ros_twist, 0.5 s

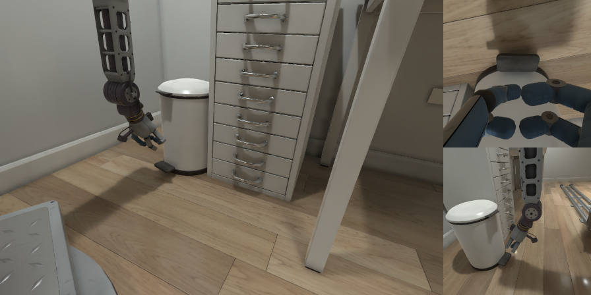R 548 -508 156, 19 -39 -90, 95 30 7, 0, tips 0 -2 146, 18 12 109, -18 10 109, -18 -11 109. Base. Camera -202 -222 532, 69 -58 -43, -63 -78 5

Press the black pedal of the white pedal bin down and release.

twist: {linear: {x: 0.038, y: -0.067, z: -0.130}, angular: {x: 0.00, y: 0.00, z: 0.00}}
gripper: {position: 0.000}
thumb: {thumb_x: 0.000, thumb_y: 0.004, thumb_z: 0.001}
index: {index_x: 0.000, index_y: -0.002, index_z: -0.001}
middle: {middle_x: 0.000, middle_y: 0.000, middle_z: 0.000}
ring: {ring_x: 0.000, ring_y: 0.000, ring_z: -0.002}
cmd_vel: {linear: {x: 0.000, y: 0.000}, angular: {z: 0.000}}
